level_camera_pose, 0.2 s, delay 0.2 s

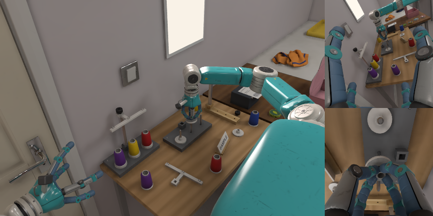R 91 708 923, 0 100 1, -4 -1 100, 11, tips 0 -8 122, 11 0 123, 0 16 123, -12 0 122. L -235 497 443, 57 11 82, 79 -33 -51, 126, tips 0 73 123, 73 0 123, 0 -73 123, -73 0 123. Base. Camera 821, -3 58 82, 100 5 0
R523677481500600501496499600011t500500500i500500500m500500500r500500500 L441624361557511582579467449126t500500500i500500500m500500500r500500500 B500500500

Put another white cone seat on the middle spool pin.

R523677480495600506496494600000t500509494i480500488m500481490r519501488
